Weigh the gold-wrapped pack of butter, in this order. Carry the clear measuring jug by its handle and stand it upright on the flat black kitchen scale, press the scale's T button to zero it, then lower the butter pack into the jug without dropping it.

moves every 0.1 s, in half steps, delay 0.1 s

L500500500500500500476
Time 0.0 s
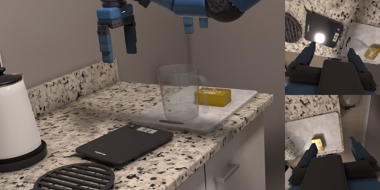C516 R538564643500600500556500583094e602527600 L477562554500600500556500583094e541526511

L508502499
L520506500501500502500
R502498499 L540514502506504508500
L564522502514510516500
L585526499521514523500
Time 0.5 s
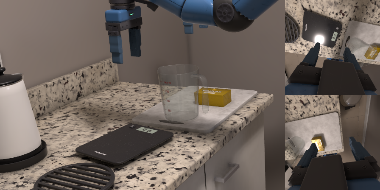C516 R538564644500600500556500583094e602527600 L483564555496600503558500582070e545532510

L597522500525516531500
L605520499528518533500
L612520500528518533500
L615522501524516529500
L615528503517512519500
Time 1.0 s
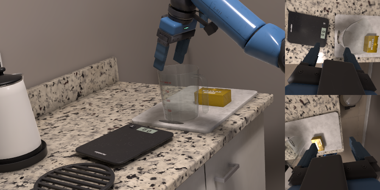C516 R538564643500600500556500583094e602527600 L511570554470591530570500571070e575557493

L607534504509506509500
L592542509503502503500
L569542511
L540534511
L519520507
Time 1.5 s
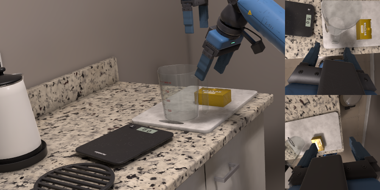C516 R538564643500600500556500583094e602527600 L536580556466587536573500568070e597564477

L506508504
L503502501
hold
hold
hold
L494508505
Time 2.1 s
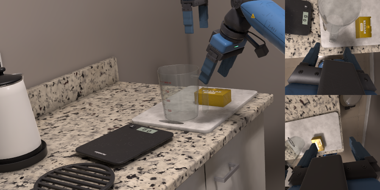C516 R538564643500600500556500583094e602527600 L537582557466587536573500568070e598564475

L488518512
L479536521
L471550528
L472560530
L475560527
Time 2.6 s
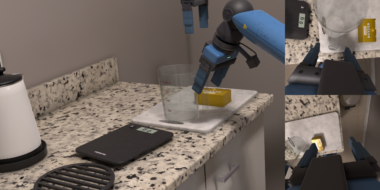C516 R538564643500600500556500583094e602527600 L532591562466587536573500568070e596564478

L482544519
L490528511
L495512504
L498502501
hold
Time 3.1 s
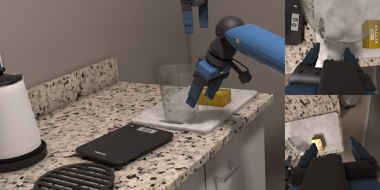C516 R538564643500600500556500583094e602527600 L528600566466587536573500568070e594563480

hold
L500500500500500500460
L500500500500500500460
L500500500500500500460
hold
L502498499500500500460
L502498499500500500460
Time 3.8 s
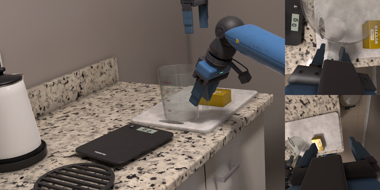C516 R538564643500600500556500583094e602527600 L528600566466587536573500568034e594563481

L500500500500500500470
L500500500
hold
hold
L500496500
L500490500
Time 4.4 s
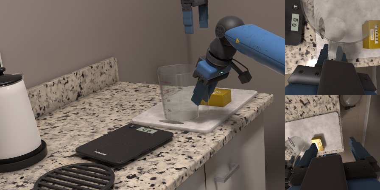C516 R538564643500600500556500583094e602527600 L528600566466587536573500568026e594563481

L500478500
L500466500
L500466500
L502474499
L502484499
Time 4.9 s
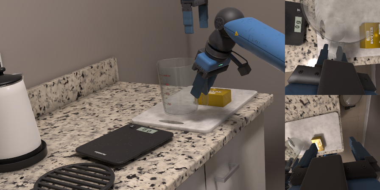C516 R538564643500600500556500583094e602527600 L528594566466587536573500568026e593563482

hold
hold
hold
L491498491501498502500
L483496481501494502500
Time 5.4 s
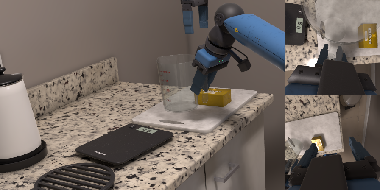C516 R538564643500600500556500583094e602527600 L528592566466587536573500568026e593563482

L470492467503484501500
L456490456501470502500
L446490450500458500500
L441492448500450500500
L436494450501446502500
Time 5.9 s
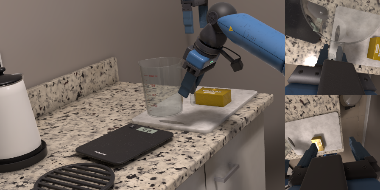C516 R538564643500600500556500583094e602527600 L517591555458587526552499585026e592563481

L432496452501444502500
L429498451500446500500
L428502452500448500500
L433512454499456503500
L441520457499468503500
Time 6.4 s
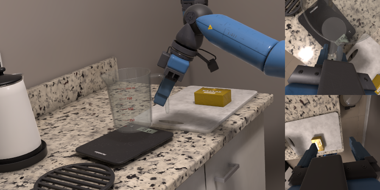C516 R538564643500600500556500583094e602527600 L497591542451587502504500600026e584561487

L462526469
L482526484501496502500
L497522493
L501514497
hold
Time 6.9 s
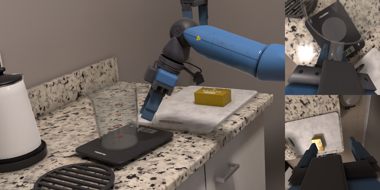C516 R538564643500600500556500583094e602527600 L490598536450587497493500600026e580560488

hold
hold
L500502500499500498520
hold
L500502500500500500500
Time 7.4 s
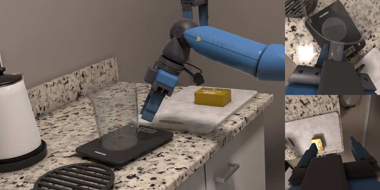C516 R538564643500600500556500583094e602527600 L490598536450587497493500600026e580560488

hold
hold
hold
L504498500
L513496501
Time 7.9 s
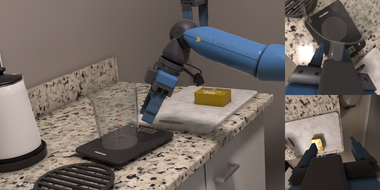C516 R538564643500600500556500583094e602527600 L490599536450587497493500600046e580560488

L527492501
L547486503
L563484504
L554486504
L537490503
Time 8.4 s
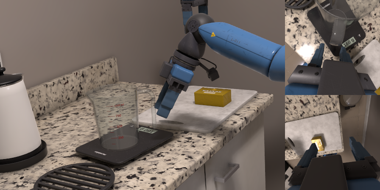C516 R538564643500600500556500583094e602527600 L501596537450587497493500600046e586562485

L518496501
hold
hold
hold
L502498510500500500460
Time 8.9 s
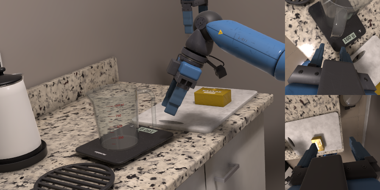C516 R538564643500600500556500583094e602527600 L505595537450587497493500600046e588562483

L503498525501500502460
L495498546499500503460
R500500500 L481502566500500504500
L454504578501500506460
L430506578500500509500
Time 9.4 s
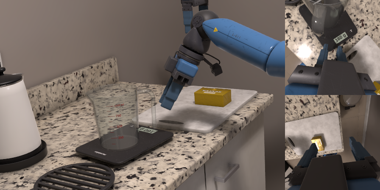C516 R538564643500600500556500583094e602527600 L502595549448585496493500600019e585560489

L413512566500502509500
L408520548500502509500
L420530527501500506500
L440538514502500504500
L468540506
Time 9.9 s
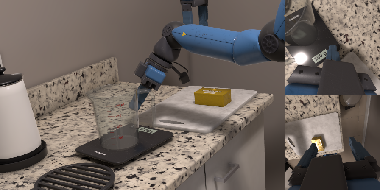C516 R538564644500600500556500583094e602527600 L480601563442582495493501600000e569550506

L487536501
L497530499
L500520500501500502500
L502516499
L502514499
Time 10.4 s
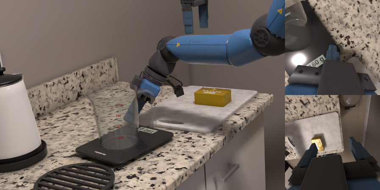C516 R538564643500600500556500583094e602527600 L477610563441581496493500600000e565547508

L499512498
L500508500
L500506500
hold
hold
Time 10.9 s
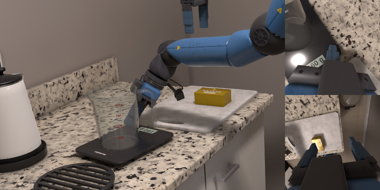C516 R538564643500600500556500583094e602527600 L477612563441581496493500600000e565547509

hold
L504492500500500500540
L511478500497502499540
L526462504492514501540
L539454509485526505540
L546462510473538508540
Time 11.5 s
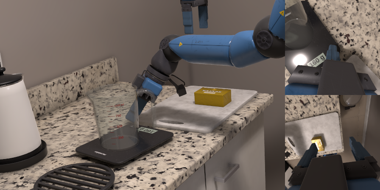C516 R538564644500600500556500583094e602527600 L479607564441581497498503600001e568549507

L548472514465550509540
L546480514459556512540
L544484515457556513540
L542488516456556513535
L543488518456556513500
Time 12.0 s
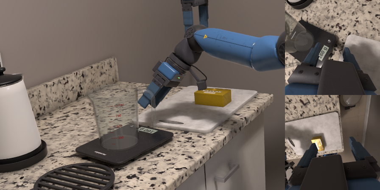C516 R538564643500600500556500583094e602527600 L492600567433574501540535585073e578555502

L545490517456554513500
L545490517455554516500
L544492520455554518500
L544494520455552518500
L546494519454552519500
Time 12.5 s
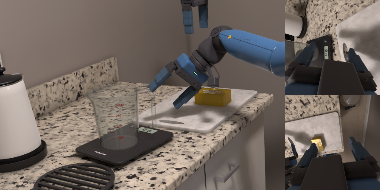C516 R538564643500600500556500583094e602527600 L504597572424565509564570533094e587559497

L545494521453552521500
L545496521453550523500
L546496523453548523500
L547496522452546524500
L546496523452546526500
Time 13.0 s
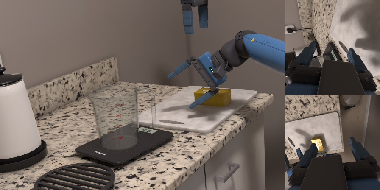C516 R538564643500600500556500583094e602527600 L517596578419555520548582469094e593561492

L546498523451546529500
L546498523452546530500
L547500522452544530500
L546498525453544532500
L546500525452542535500
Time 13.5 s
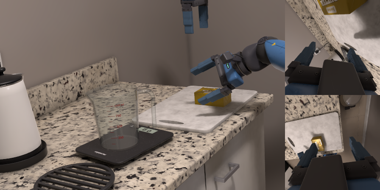C516 R538564643500600500556500583094e602527600 L530595584416544533503563423094e598562488

L546502525453540537500
L548500529456540538500
L551502530457538537500
L554506533464530532500
L555508534474522525500
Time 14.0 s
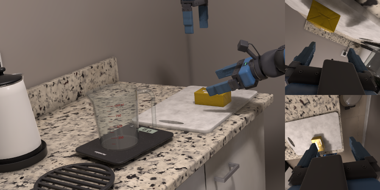C516 R538564643500600500556500583094e602527600 L543596592419532548455517412094e600563485

L544510529484512514500
L529510520
L514506511
hold
hold
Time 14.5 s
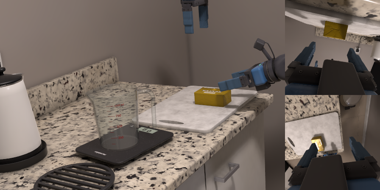C516 R538564643500600500556500583094e602527600 L553598598420529552445500416094e601562490

hold
hold
L496510502
L493524503500502500500
L488542508
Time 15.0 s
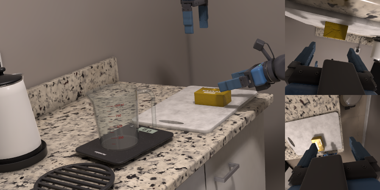C516 R538564643500600500556500583094e602527600 L553599598420530552445500416094e601562490

L486554508
L488546508
L492532506
L497516503
hold
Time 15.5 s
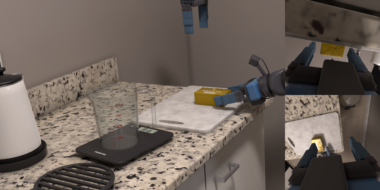C516 R538564643500600500556500583094e602527600 L550610601420529553445500417094e600560496

hold
hold
L500500500500500500460
L500500500500500500460
L500498500500500500460
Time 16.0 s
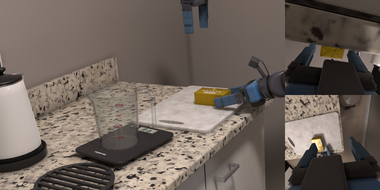C516 R538564643500600500556500583094e602527600 L550611600420529553445500417094e600560497

L500498500500500500460
L499500498500500500460
L499500498500500500490
L500498500500500500490
L500492500500500500490
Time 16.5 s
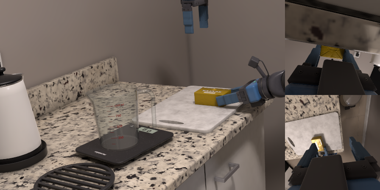C516 R538564643500600500556500583094e602527600 L550611601421529553445500417061e600560497

L500482500
L500468500
L502460499
L502464499
L502474499
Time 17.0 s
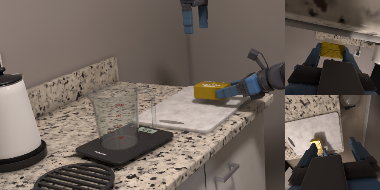C516 R538564643500600500556500583094e602527600 L550604601421530553444500417061e600561494

L499486498
L500494500501500502500
L500498500
hold
hold
hold
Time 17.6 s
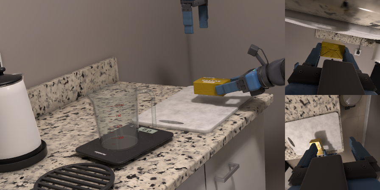C516 R538564643500600500556500583094e602527600 L549602601421530553445500417061e601561493

L502498499501500502500
L500496500
L494486501
L486470502504496498500
L472448502512486492500
L459430501521476484500
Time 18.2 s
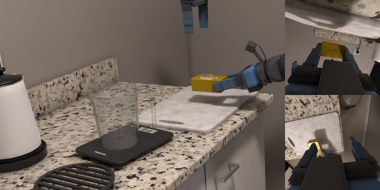C516 R538564643500600500556500583094e602527600 L547598601420530551447502415061e600561493

L450428496532462474500
L448432491541452470500
L450440485544450471500
L449444484544448471500
L448448482546448470500
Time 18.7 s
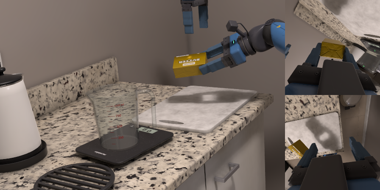C516 R538564643500600500556500583094e602527600 L533580599412538529489542410061e597559501

L446450478547448472500
L446454472546448475500
L446454472547448477500
L445456470547448477500
L443458466547448477500
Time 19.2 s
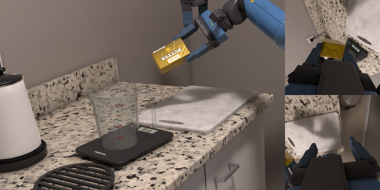C516 R538564643500600500556500583094e602527600 L518568592416555506543571444061e590553513

L442462465547446479500
L442464460546446479500
L443466456546446479500
L442468454546446481500
L441470452546446481500
